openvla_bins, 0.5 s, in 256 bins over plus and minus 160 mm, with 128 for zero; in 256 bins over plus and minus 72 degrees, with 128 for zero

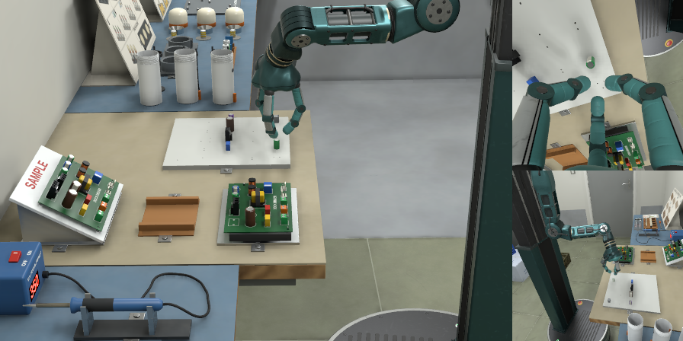R 44 -89 1784, 3 90 42, 61 32 -72, 22, tips 0 -19 152, 17 10 153, -16 10 152. Base. Camera 749, -2 -90 -43

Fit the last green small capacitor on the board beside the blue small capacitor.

128 130 145 128 127 128 37 128 128 128 128 128 128 128 128 128 128 128 128
